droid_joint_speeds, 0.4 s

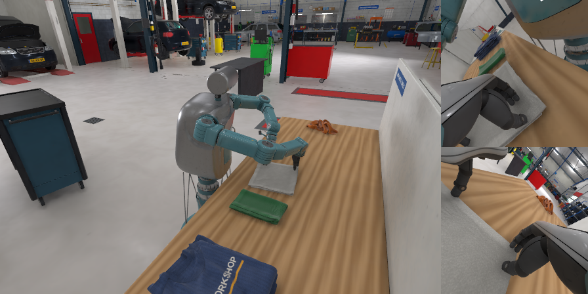R joints 84 7 -91 63 97 -48 -34, 541 71 828, 0 0 -100, 13 99 0, 33, tips 15 23 125, 21 71 125, 4 71 125. L joints 85 48 -101 119 91 -43 -34, 361 95 828, 0 0 -100, 14 99 0, 33, tips 15 -23 125, 21 -70 125, 4 -71 125. Torso joints 261. Base. Camera 433 -1282 1623, -23 86 -45, 97 24 -3

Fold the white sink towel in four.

[-0.01, -0.01, 0.00, -0.02, 0.00, 0.00, -0.01, 0.65, 0.000, 0.000, 0.000, 0.000, 0.000, 0.000, 0.000, 0.000, 0.000, -0.01, -0.01, 0.00, -0.01, -0.01, 0.01, 0.00, 0.66, 0.000, 0.000, 0.000, 0.000, 0.000, 0.000, 0.000, 0.000, 0.000, 0.000, 0.000, 0.000, 0.000]
